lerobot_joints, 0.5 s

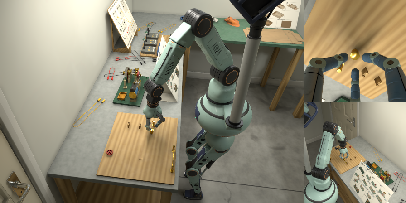R joints -34 27 119 -5 31 28, 352 240 936, 1 0 -100, 98 18 1, 34, tips 0 -25 146, 21 13 146, -22 13 146. Torso joints 314. Base. Camera 266 1120 1853, 8 -76 -65, -99 -12 3
{"j1.pos": -33.8, "j2.pos": 26.7, "j3.pos": 118.5, "j4.pos": -5.4, "j5.pos": 30.6, "j6.pos": 28.2, "grip.pos": 24, "thumb_x.pos": 0.0, "thumb_y.pos": -24.7, "thumb_z.pos": 146.4, "index_x.pos": 21.2, "index_y.pos": 12.7, "index_z.pos": 146.2, "middle_x.pos": -21.5, "middle_y.pos": 12.5, "middle_z.pos": 146.4, "t1.pos": 313.8, "forward.pos": 0.0, "left.pos": 0.0, "turn_left.pos": 0.0}

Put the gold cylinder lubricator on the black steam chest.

{"j1.pos": -33.0, "j2.pos": 31.0, "j3.pos": 119.1, "j4.pos": -5.1, "j5.pos": 25.2, "j6.pos": 27.3, "grip.pos": 24, "thumb_x.pos": 0.0, "thumb_y.pos": -24.8, "thumb_z.pos": 146.4, "index_x.pos": 21.2, "index_y.pos": 12.8, "index_z.pos": 146.1, "middle_x.pos": -21.8, "middle_y.pos": 13.0, "middle_z.pos": 146.4, "t1.pos": 313.7, "forward.pos": -0.2, "left.pos": 0.0, "turn_left.pos": 0.0}
